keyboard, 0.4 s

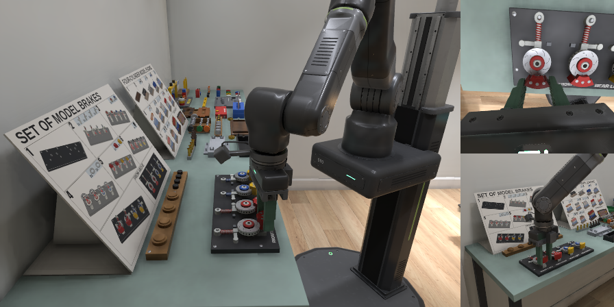R 71 356 517, 0 100 0, -16 0 99, 38. Base. Camera 405, 0 38 92, 100 0 0

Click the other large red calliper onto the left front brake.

> a2 f5 x10
